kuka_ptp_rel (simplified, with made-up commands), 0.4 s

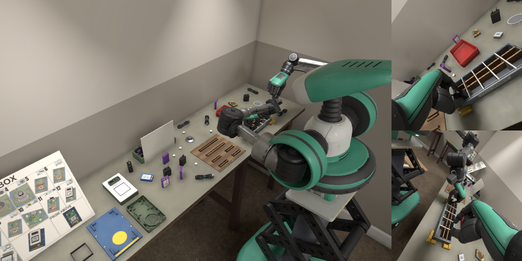R joints 126 76 -119 91 -41 78 99, 462 -331 173, 1 11 -99, 4 99 11, 3, tips 15 34 124, 16 60 125, 6 43 74, -10 40 66, -22 39 60. L joints 98 -1 -103 92 52 -87 103, 464 -134 60, 1 4 -100, -100 -8 -2, 6, tips 15 -32 124, 16 -62 125, 6 -45 63, -10 -42 56, -22 -42 51. Torso joints 220. Base. Camera -204 863 964, 58 -52 -62, -67 -74 0

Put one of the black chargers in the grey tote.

L: PTP_REL {A1 -0.94, A2 -0.26, A3 -0.78, A4 -0.52, A5 -0.89, A6 0.61, A7 0.42}
L: GRIP(0.0)
